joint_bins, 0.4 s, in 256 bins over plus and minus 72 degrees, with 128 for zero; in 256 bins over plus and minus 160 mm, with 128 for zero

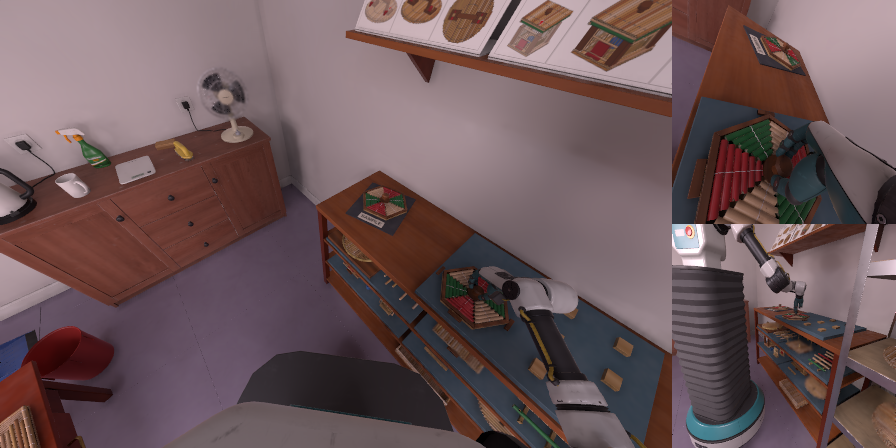R joints -2 38 94 47 -55 -14, 433 -415 866, -1 0 -100, 97 25 -1, 26, tips 15 27 124, 24 66 125, 7 68 125, -10 41 60, -21 40 54. Torso joints 460. Base. Camera 68 3 1559, 65 8 -76, 12 -99 0

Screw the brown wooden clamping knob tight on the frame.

130 105 129 59 113 207 29 128 128 128 128 128 128 128 128 128 128 129 127 128 129 127 128 128 128 128
